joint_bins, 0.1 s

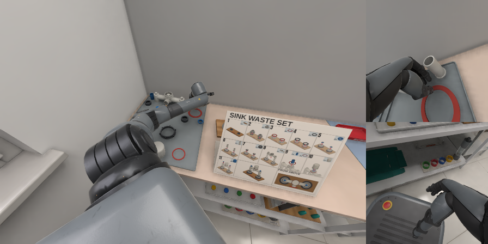R joints -16 13 -32 54 -150 17 -162, 190 -66 437, -37 37 -85, 90 -9 -43, 96, tips 17 -13 122, 29 106 123, 6 107 125, -18 107 121. L joints 20 54 -16 74 22 -72 72, 593 594 859, 1 0 -100, -46 -89 0, 12, tips 16 -32 124, 25 -61 125, 6 -61 124, -13 -40 67. Torso joints 663. Base. Head 54 46. Camera 97 66 1419, 41 56 -72, 81 -59 0

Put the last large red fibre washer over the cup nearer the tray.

128 128 128 128 128 128 128 255 128 128 128 128 128 128 128 128 128 128 128 128 127 128 128 128 127 129 129 32 128 128 128 128 128 128 128 128 128 128 128 128 128 128 128 128 128 128
